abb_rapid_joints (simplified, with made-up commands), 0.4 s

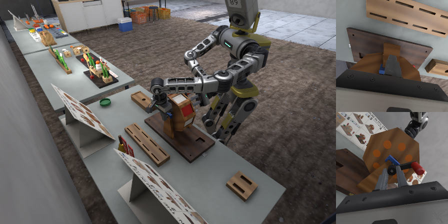R joints 67 -15 -122 89 -26 -86 -121, 389 220 173, 86 51 1, 28 -48 83, 23. L joints 84 34 -84 45 90 -95 -140, 564 325 176, -14 -8 -99, 50 -87 0, 0. Torso joints 443. Base. Camera 662 1037 800, -13 -77 -63, -98 17 -1
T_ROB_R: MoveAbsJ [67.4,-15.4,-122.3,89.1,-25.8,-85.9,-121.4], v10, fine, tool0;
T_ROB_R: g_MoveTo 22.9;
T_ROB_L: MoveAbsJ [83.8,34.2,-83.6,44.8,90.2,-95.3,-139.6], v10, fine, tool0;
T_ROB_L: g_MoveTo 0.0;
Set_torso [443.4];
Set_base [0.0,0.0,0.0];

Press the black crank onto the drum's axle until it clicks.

T_ROB_R: MoveAbsJ [61.5,-12.2,-116.6,89.0,-31.2,-83.0,-121.1], v60, fine, tool0;
T_ROB_R: g_MoveTo 0.0;
T_ROB_L: MoveAbsJ [83.9,32.7,-83.6,42.0,90.8,-96.3,-140.9], v30, fine, tool0;
T_ROB_L: g_MoveTo 0.3;
Set_base [0.2,0.0,0.0];
